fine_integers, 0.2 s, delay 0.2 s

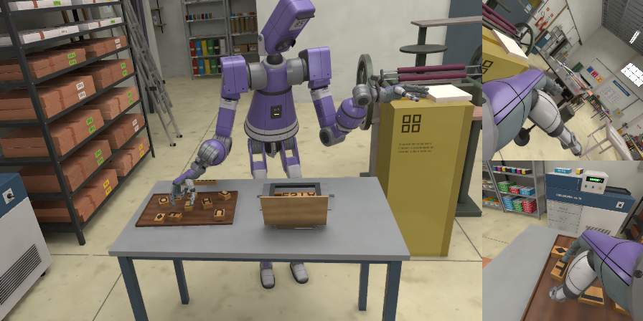R 427 -470 74, 45 -12 -88, -26 -96 0, 38, tips 15 10 124, 15 83 126, 6 44 74, -10 40 66. L 389 509 387, 71 69 -14, 69 -72 -6, 96, tips 15 12 123, 21 -106 124, 4 -106 125, -13 -107 122. Base. Camera 1723 -324 820, -91 7 -42, 12 99 -9
42701,-46994,7432,29651,-3987,7406,3775,1509,1039,12447,1513,8272,12561,648,4356,7381,-968,4002,6562,38938,50934,38692,-19073,-7122,-16219,9600,1505,1196,12310,2111,-10564,12424,397,-10617,12530,-1256,-10692,12153,0,0,0

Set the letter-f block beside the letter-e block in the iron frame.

41749,-50418,5168,28912,-5894,7327,3759,1502,984,12447,1521,8236,12558,650,4357,7391,-970,4001,6571,38939,50933,38698,-19068,-7126,-16218,9600,1503,1195,12310,2112,-10563,12425,397,-10617,12530,-1257,-10692,12153,5,10,-1
